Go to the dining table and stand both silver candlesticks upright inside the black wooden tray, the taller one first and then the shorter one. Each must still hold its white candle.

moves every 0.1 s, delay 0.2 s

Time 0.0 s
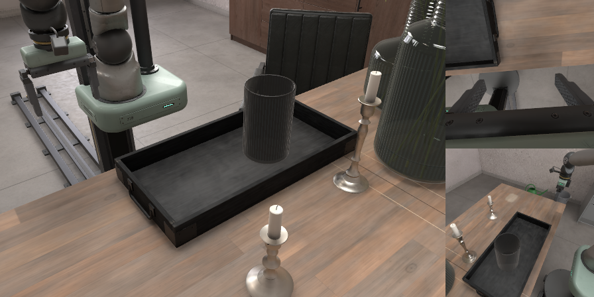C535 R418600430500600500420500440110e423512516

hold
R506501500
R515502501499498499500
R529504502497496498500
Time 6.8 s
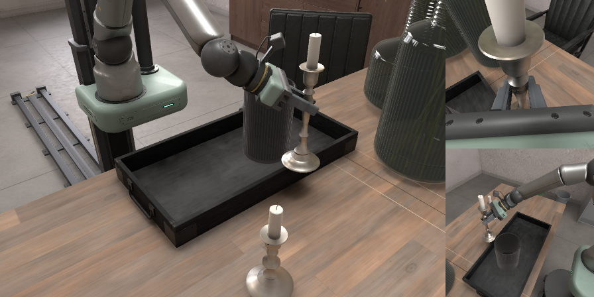C535 R543605434587550498498500400023e442524493

R450504512500506500500
R454510514501505500500
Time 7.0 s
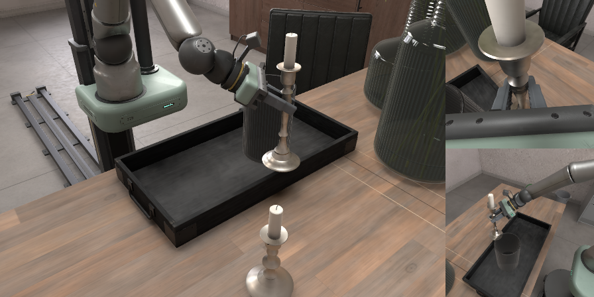C535 R531605435586550493492500400023e436520498

R459516515501504500500
R471522513500503500500
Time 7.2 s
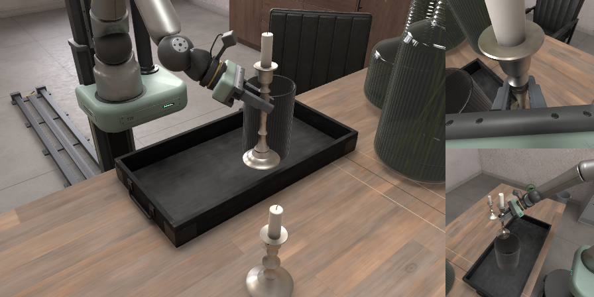C535 R520607438586550489488500401023e432517503

R482525510500502500500
R492522506
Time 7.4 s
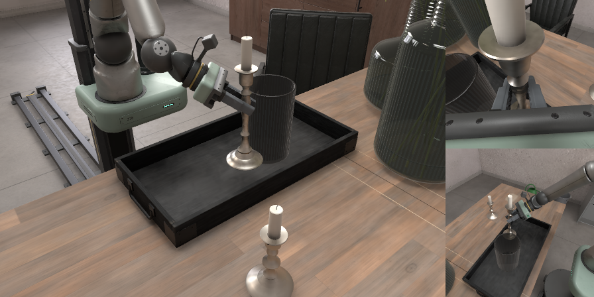C535 R512611442586550487485500401023e430516504

R497515503
R499507501
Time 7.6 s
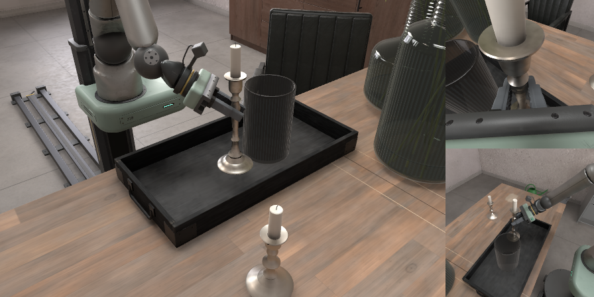C535 R509617444585550485483500401023e431517501

hold
hold
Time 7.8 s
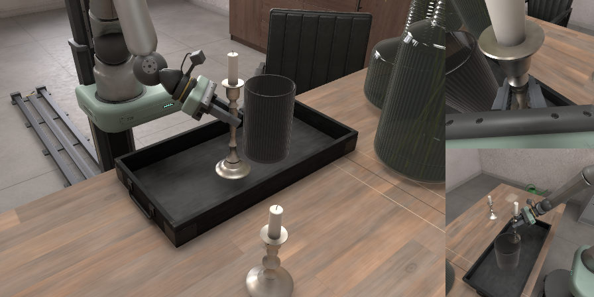C535 R509619444585550486483500401023e431518500

R500499500
R500500500
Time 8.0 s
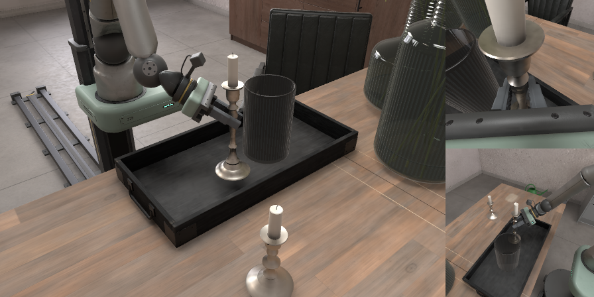C535 R509620444585550486483500401023e431518500

R500504500
R500509500
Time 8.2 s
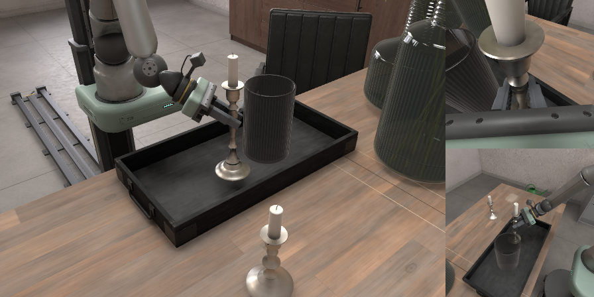C535 R509620444585550486483500401023e431518500

R500512500
R500512501
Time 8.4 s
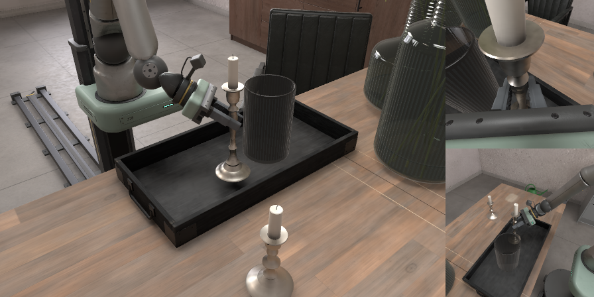C535 R509622444585550486483500401023e432519498

R499509501
R499507500500500500540
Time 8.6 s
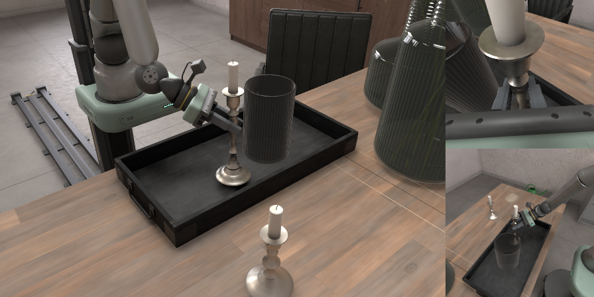C535 R509625444585550486484500401023e433520496

R500504500500500500540
R500501500500500500540
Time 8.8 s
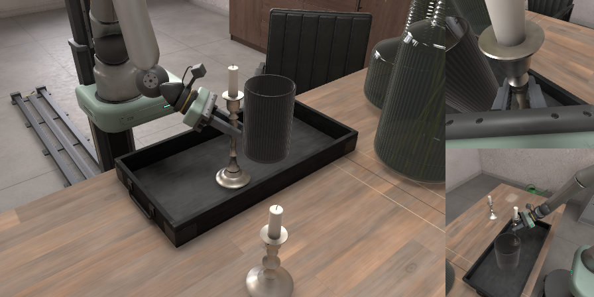C535 R509627444586550486484500401028e434521494

R499500500500500500513
hold
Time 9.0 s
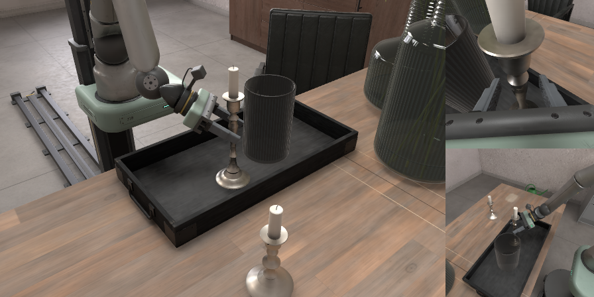C535 R509627444586550486484500401067e434521494

hold
hold
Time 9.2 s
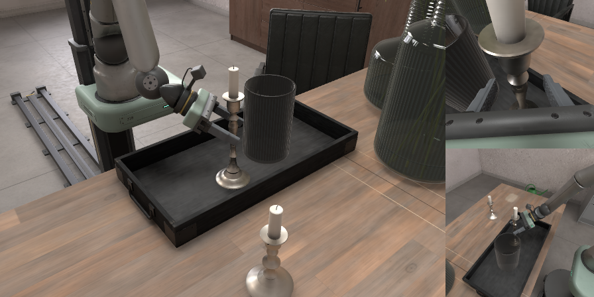C535 R509627444586550486484500401072e434521494

hold
R493496501
R483491503
R471484503
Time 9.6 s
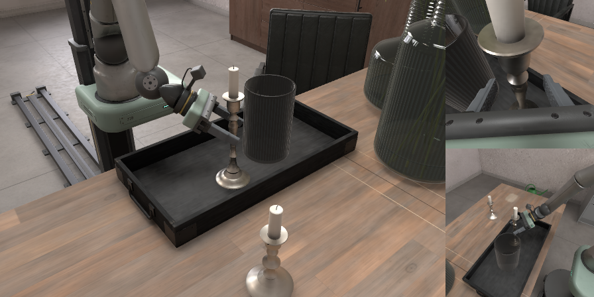C535 R508627444586550486484500401072e433521495

R463480501
R464482492500502501500
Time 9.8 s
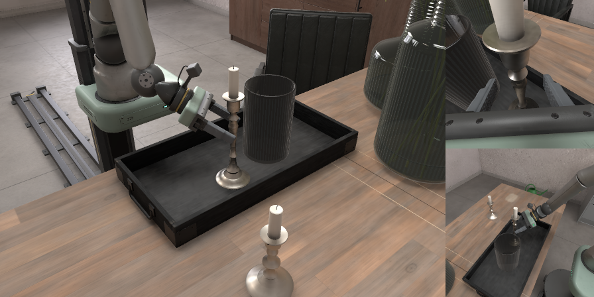C535 R503624445586550486484500401072e430518499

R471489481500504501500
R483497464500507501500
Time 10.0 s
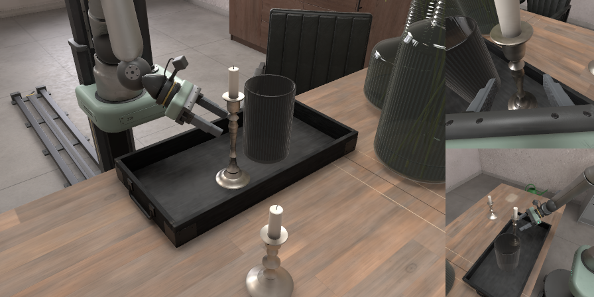C535 R495619444585550485483500401072e426516503

R494503451501510501500
R504507446501513501500
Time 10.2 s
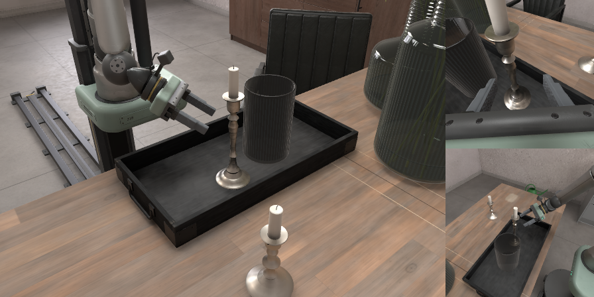C535 R489618439584551482479500402072e425516502

R511509446500515502500
R517510447500516502500
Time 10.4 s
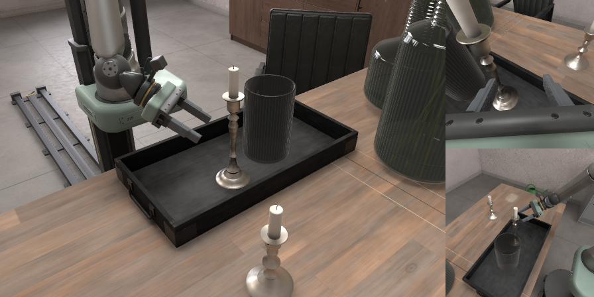C535 R489619427582552475471500404072e427519496

R520510448501517502500
R522511450501517502500
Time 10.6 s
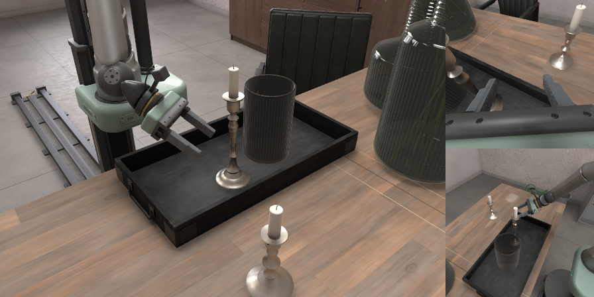C535 R491621415578553466460500408072e430522491

R525512451501516502500
R527513453501516502500
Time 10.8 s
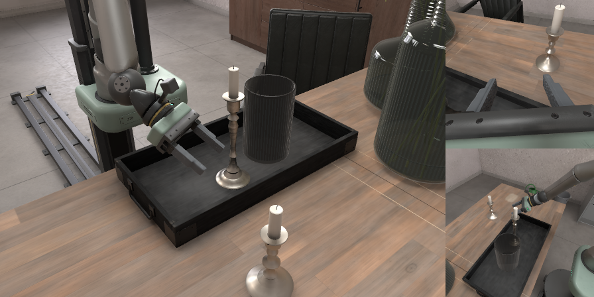C535 R496623404572554457449500414072e434526486

R527515456500515501500
R526516461500512501500
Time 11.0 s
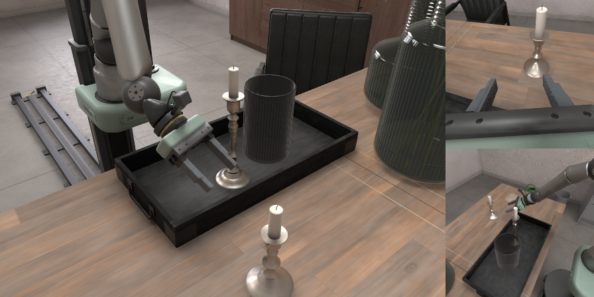C535 R501626393566556450439500421072e440531481

R524517467501509501500
R518513477500506500500
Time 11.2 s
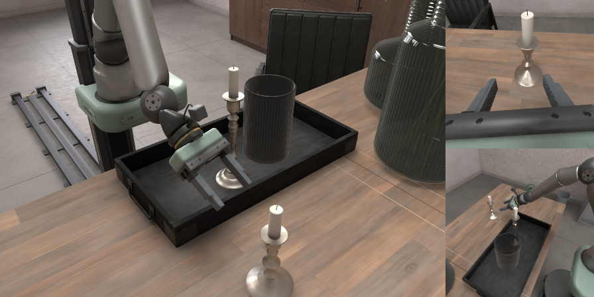C535 R507629384560557443431500427072e446536477

R512510487500504500500
R506505495
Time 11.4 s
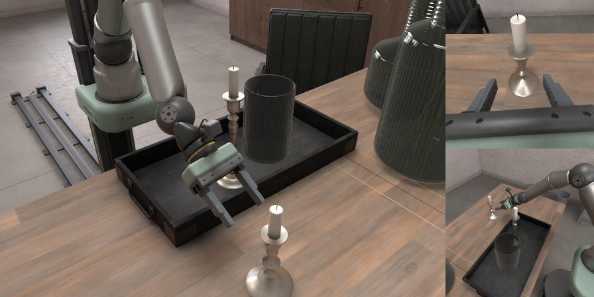C535 R511633377556557440427500432072e450541474

R502501498
hold
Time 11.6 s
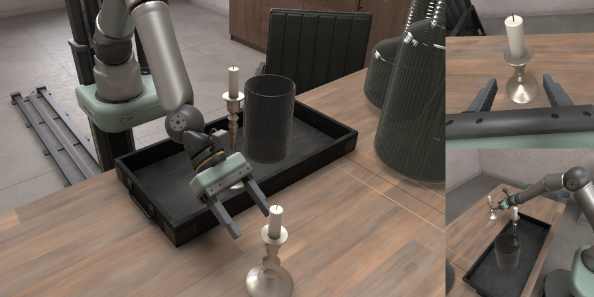C535 R513635375555557439426500433072e451543473

hold
R504504496
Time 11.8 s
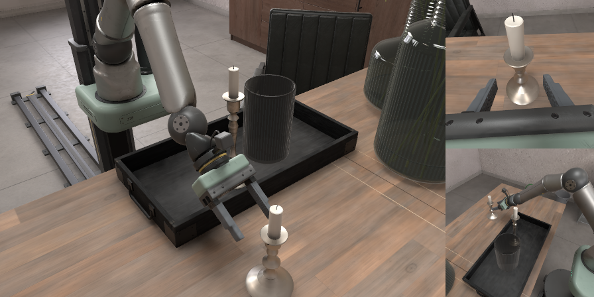C535 R513635374555557439425500433072e451543473

R508509491
R513514486
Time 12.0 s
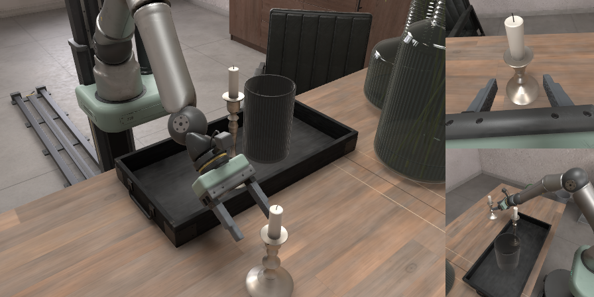C535 R514635374555557439425500433072e452544472

R515516483e504523483
R514515483e503522484
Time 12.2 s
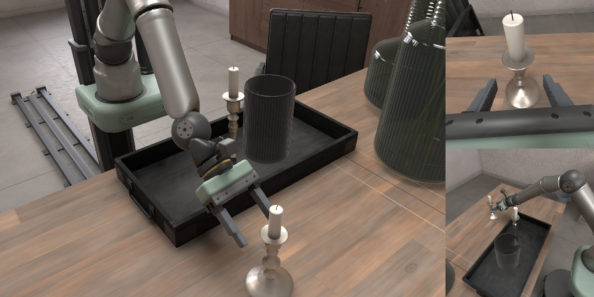C535 R517638371555557439425500433072e453548470

R512512486e503519487
R509508491e502514491
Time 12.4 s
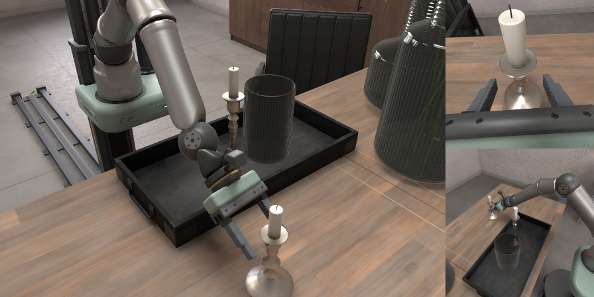C535 R520642367555557439425500433072e454553466

R505506494e501509495
R503502497e501505497
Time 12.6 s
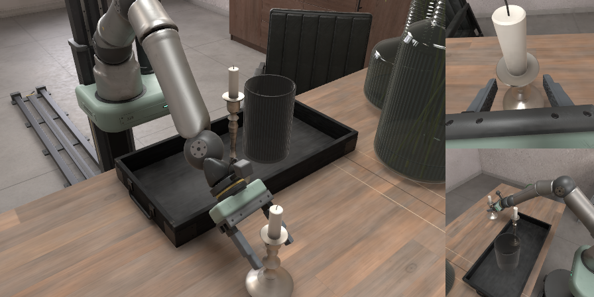C535 R522644364555557439425500433072e454556464

Re500501499
R500500500
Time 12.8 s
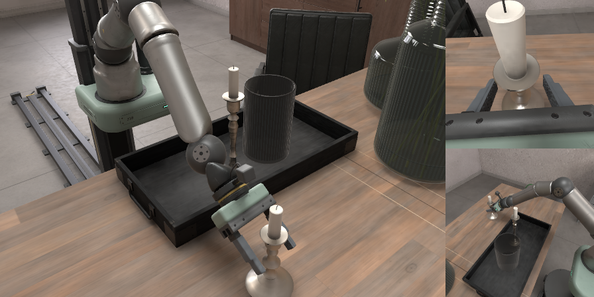C535 R523645364555557439425500433072e454557463

R500501500500500500460
R500501500500500500460
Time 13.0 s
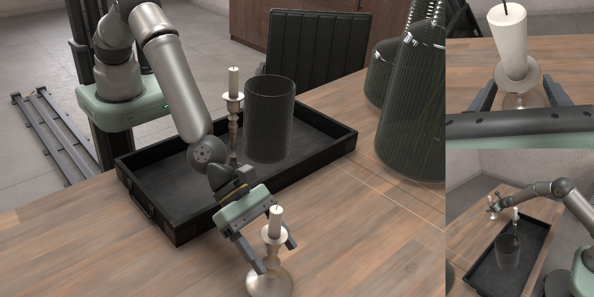C535 R523644364555557439425500433072e454557463

R500500500500500500460
R500500500500500500467
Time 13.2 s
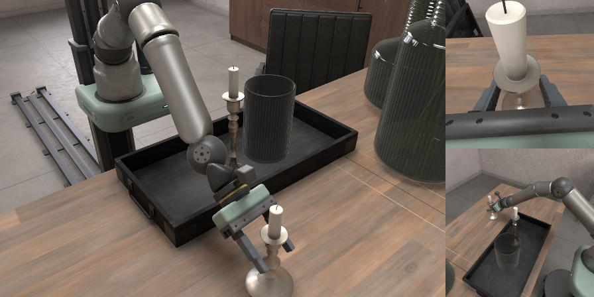C535 R523645364555557439425500433033e454558463

hold
hold
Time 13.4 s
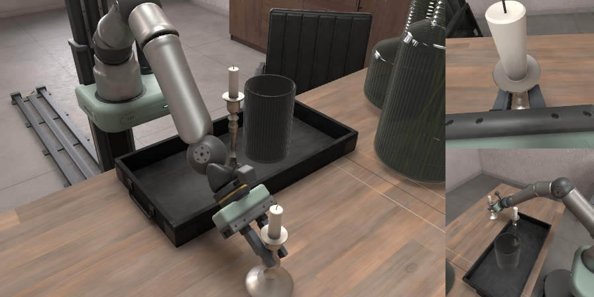C535 R523645364555557439425500433021e454558463

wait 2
R500494500
R500485500
R499472502
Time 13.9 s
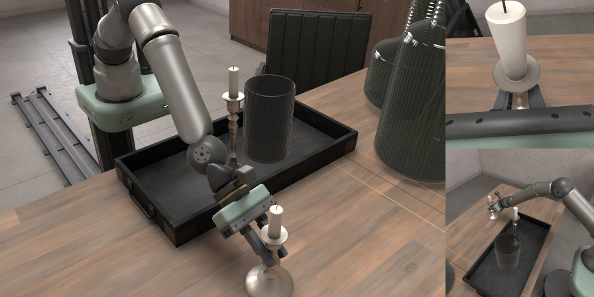C535 R523645364555557439425500433021e454557463

R497464505500499500500e468482498
R493461511500497500500e455481496
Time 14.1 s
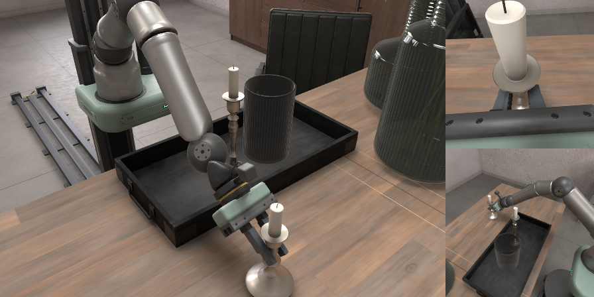C535 R523641364554558439425500433021e451554463

R487463515499496500500e452479498
R482471526499494499500e469471513
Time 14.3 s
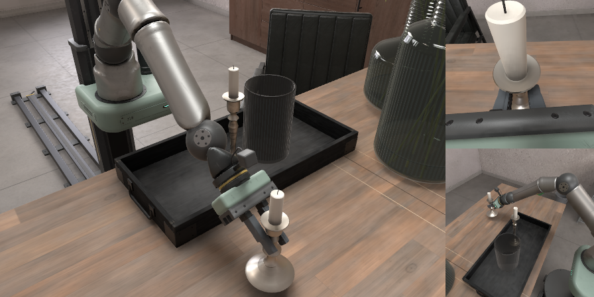C535 R522633365555558440426500433021e441550462

R476480535500493499500e486464527
R473488540500493500500e491465532
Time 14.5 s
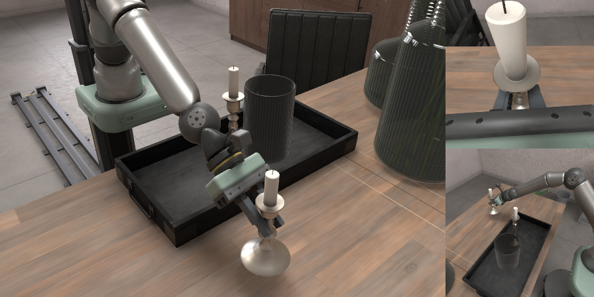C535 R519625369557558441428500430021e433544465

R471495542500493500500e488471529
R470499542500493500500e485475526
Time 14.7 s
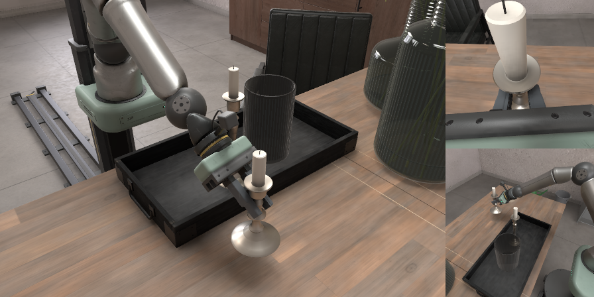C535 R513622378560557445432500426021e431536472

R470499542500492500500
R470500541500492500500
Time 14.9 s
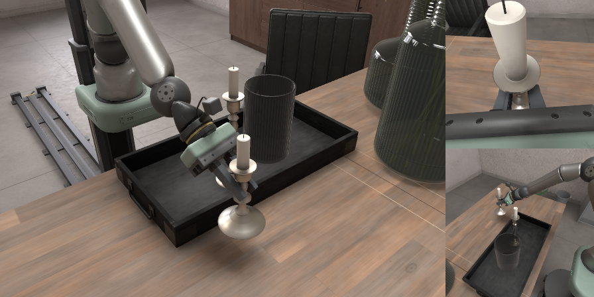C535 R507621387563557448436500423021e428530478

R469501542500492500500
R470503542500493500500
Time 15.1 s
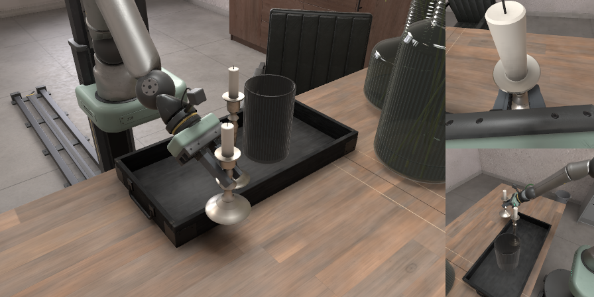C535 R502621394565557451440500420021e426528481

R470505541500493500500
R473511537500494500500
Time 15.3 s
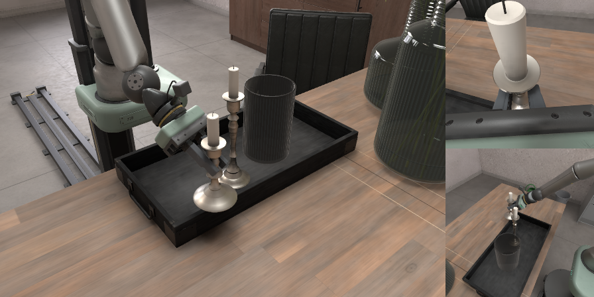C535 R494621406569557455446500416021e422522489

R477517532500495500500
R484523522500497500500e493503493
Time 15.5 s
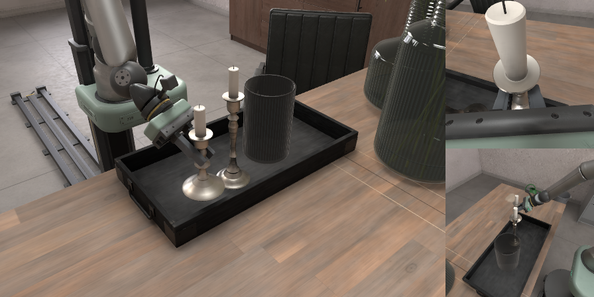C535 R488623415571557459450500413021e420520493

R490525512500498500500e496508485
R495521505e500509485
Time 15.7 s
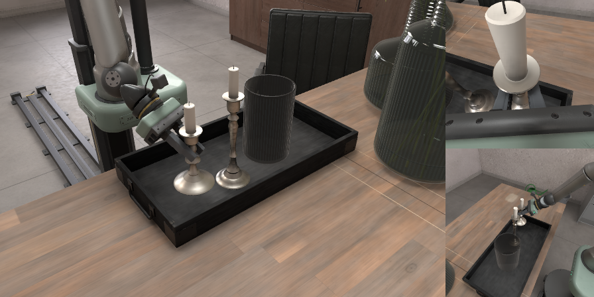C535 R483627421572557461453500412021e419520492

R498515503
R499507501
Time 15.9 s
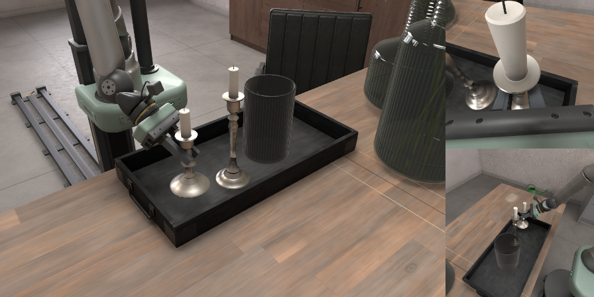C535 R482633423573557462454500411021e419523488

hold
hold
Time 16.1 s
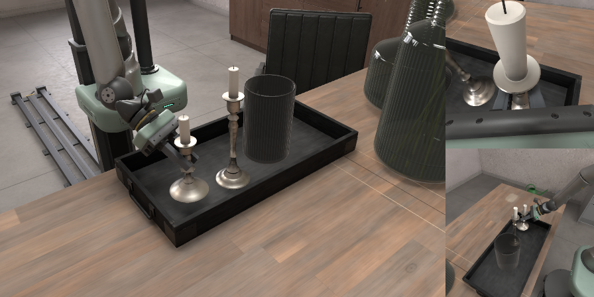C535 R481636423573557462454500411021e419523486

R500504500
R500509500
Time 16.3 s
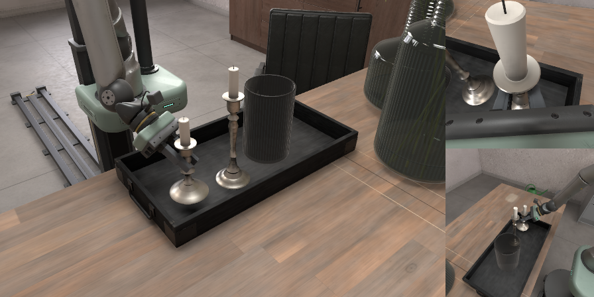C535 R481636423573558462454500411021e419523486

R500512500
R500511501
